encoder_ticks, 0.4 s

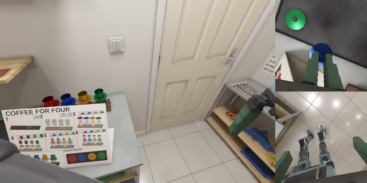R joints 129 50 -77 128 -58 104 -88, 299 -198 414, 0 0 -100, -14 -99 0, 110. L joints 92 113 -93 99 -97 79 118, 189 700 167, -11 14 -98, 76 65 1, 11. Torso joints 488. Base. Head 15 40. Camera 134 22 620, 74 20 -64, 26 -97 0
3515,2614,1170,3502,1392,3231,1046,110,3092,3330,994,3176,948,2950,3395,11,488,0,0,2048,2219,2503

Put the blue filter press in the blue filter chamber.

3515,2614,1170,3502,1391,3230,1046,110,3094,3356,1160,3298,982,3104,3368,0,488,0,0,2048,2217,2503
